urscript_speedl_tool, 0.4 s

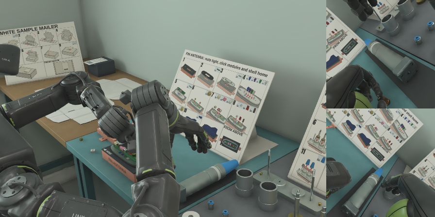R 16 489 824, 0 100 1, 69 -1 73, 96, tips 15 -12 123, 21 106 124, 4 106 125, -13 107 122, -28 104 102. L -49 610 908, 0 100 0, -93 0 -37, 1, tips 18 -34 106, 19 -56 108, 7 -44 66, -10 -40 59, -21 -40 54. Base. Camera 641, -2 40 92, 100 6 0

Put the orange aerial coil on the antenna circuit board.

speedl(in_tool([0.000, 0.000, 0.000, 0.00, 0.00, 0.00]), a=5) # right
rq_move(0) # right
set_thumb([0.000, 0.000, 0.000]) # right
set_index([0.000, 0.000, 0.000]) # right
set_middle([0.000, 0.000, 0.000]) # right
set_ring([0.000, 0.000, 0.000]) # right
set_little([0.000, 0.000, 0.000]) # right
speedl(in_tool([-0.030, 0.006, -0.022, 0.00, 0.00, 0.00]), a=5) # left
rq_move(255) # left
set_thumb([0.000, 0.000, 0.000]) # left
set_index([0.000, 0.000, 0.000]) # left
set_middle([0.000, -0.003, -0.005]) # left
set_ring([0.000, 0.000, 0.000]) # left
set_little([-0.001, -0.003, -0.005]) # left
set_base([0.000, 0.000, 0.000])
